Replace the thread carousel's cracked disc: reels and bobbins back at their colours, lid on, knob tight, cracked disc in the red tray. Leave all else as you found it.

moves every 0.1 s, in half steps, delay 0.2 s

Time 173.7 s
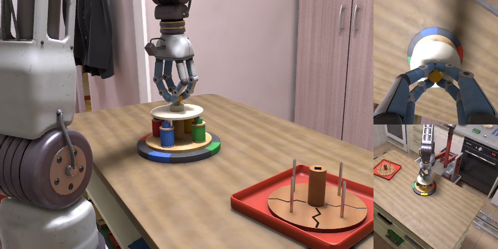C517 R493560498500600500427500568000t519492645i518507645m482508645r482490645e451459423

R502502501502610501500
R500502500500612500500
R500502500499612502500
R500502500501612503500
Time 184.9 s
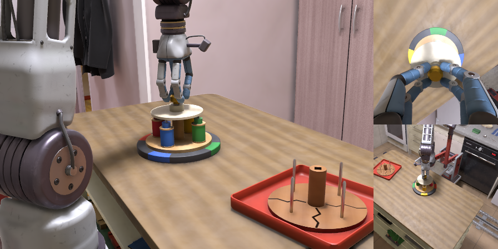C517 R493560498500600500465500406021t518481646i518518646m482519646r482481646e450459422

R500500500500498500500
R500500500500476500500
R500500500500446500500r500500501
R500500500500418500500
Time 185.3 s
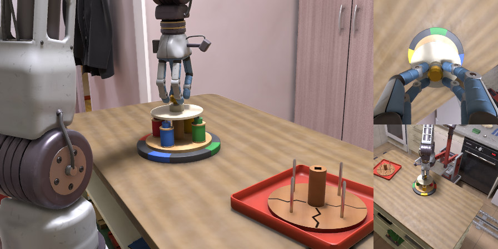C517 R493560498500600500468500405025t518479647i518520647m482521647r482479646e450459422

R500500500499400497500
R500500500499392497500
R500500500500390500500
R500500500500388500500
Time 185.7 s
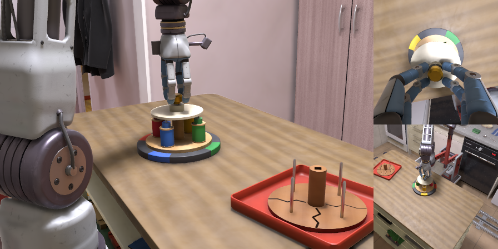C517 R493560498500600500531500405025t518479647i518520647m482521647r482479647e450459422

R500500500501388498500
R500500500501388498500
R500500500500390500500
R500500500498390499500
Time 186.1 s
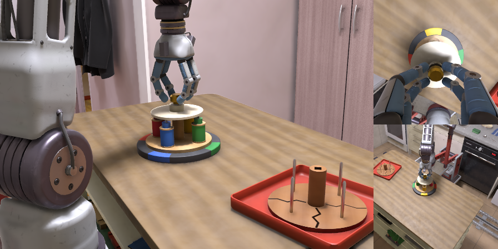C517 R493560498500600501591500460025t518479647i518520647m482521647r482479647e450459422

R500500500498388499500
R500500500500388500500
R500500500500390500500
R500500500501390498500
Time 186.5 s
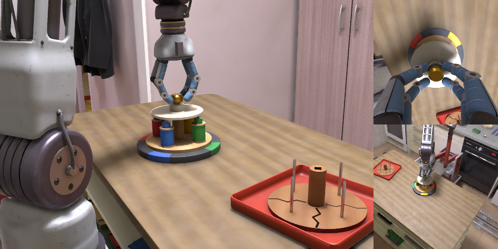C517 R493560498500600500591500541025t518479647i518520647m482521647r482479647e450459423

R500500500501388498500
R500500500500388500500
R500500500498390499500
R500500500499390497500
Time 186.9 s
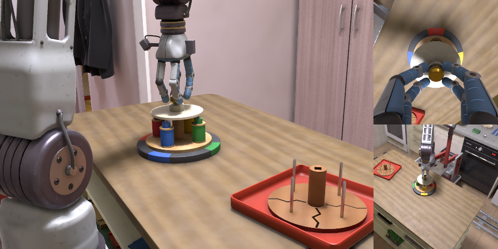C517 R493560498500600500531500595025t518479647i518520647m482521647r482479647e450459422

R500500500501388498500
R500500500500388500500
R500500500498390499500
R500500500498390499500
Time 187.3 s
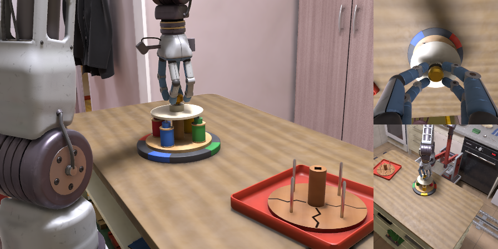C517 R493560498500600501451500587025t518479647i518520647m482521647r482479647e450459422

R500500500500388500500
R500500500500388500500
R500500500501390498500
R500500500501390498500
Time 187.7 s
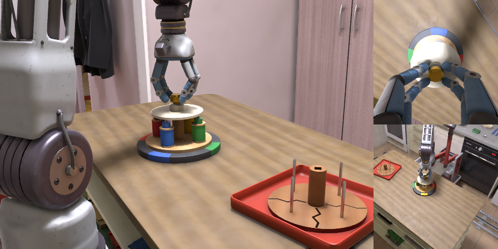C517 R493560498500600500402500522025t518479647i518520647m482521647r482479647e450459423

R500500500501390498500t500502500i500498500m500499500r500502500
R500500500498402499500t500505500i500494500m500495500r500505500
R500500500498418499500t500506500m500495500r500506500
R500500500500450500500t500506500i500494500m500494500r500506500
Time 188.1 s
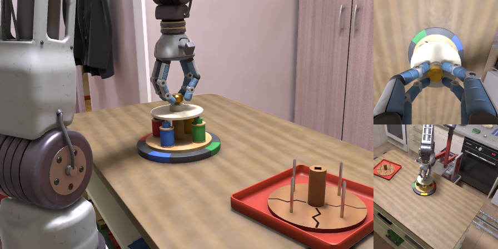C517 R493560498500600500417500444023t518480647i518519647m482520647r482480647e450459422

R500500500500480500500t500506500i500495500m500494500r500506500
Rt500504498i500494498m500495498r500505498
R500500500t500514494i500481491m500481492r500519491
Rt500518491i500475486m500475487r500526486
